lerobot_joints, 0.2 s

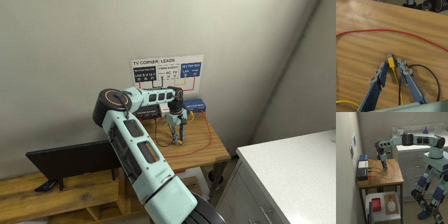R joints -9 72 -67 90 60 70 104, 453 -289 29, -17 -3 -98, -11 99 -1, 30. Torso joints 350. Base. Camera -8 88 698, 65 -43 -63, -55 -84 0
{"j1.pos": -9.5, "j2.pos": 72.0, "j3.pos": -67.4, "j4.pos": 90.5, "j5.pos": 60.1, "j6.pos": 69.9, "j7.pos": 103.7, "grip.pos": 22, "t1.pos": 349.9, "forward.pos": 0.0, "left.pos": 0.0, "turn_left.pos": 0.0}

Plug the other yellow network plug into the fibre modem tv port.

{"j1.pos": -9.4, "j2.pos": 72.3, "j3.pos": -66.9, "j4.pos": 90.6, "j5.pos": 60.5, "j6.pos": 69.3, "j7.pos": 103.6, "grip.pos": 22, "t1.pos": 349.9, "forward.pos": 0.0, "left.pos": 0.0, "turn_left.pos": 0.0}
